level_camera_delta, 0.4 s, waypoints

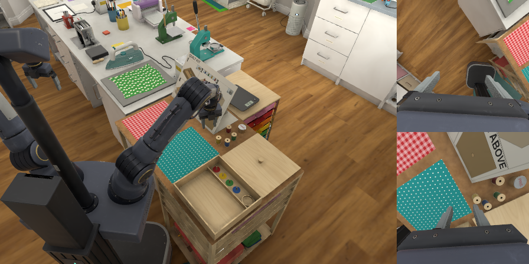R 51 1018 968, 0 100 0, 97 0 24, 48. L -722 823 1038, 0 100 0, 99 0 -12, 110. Base. Camera 1156, 0 74 67, 100 0 0

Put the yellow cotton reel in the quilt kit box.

R554561500500492500500 L500500500500500500500 B500500500
